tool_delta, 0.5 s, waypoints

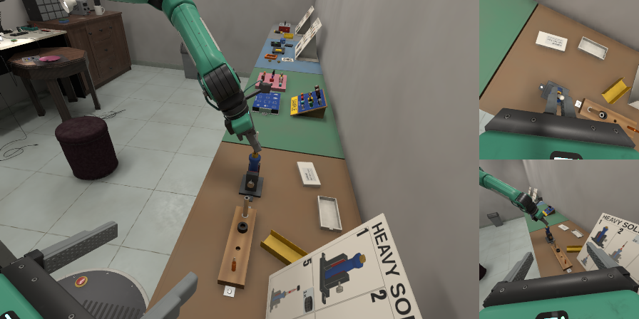R -90 248 144, 51 30 81, 85 -5 -52, 110. L 70 402 590, 49 87 4, 9 -1 -100, 8. Camera 564, 3 61 79, 100 -5 0

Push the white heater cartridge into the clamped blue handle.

R500500500 L492500514500500500492
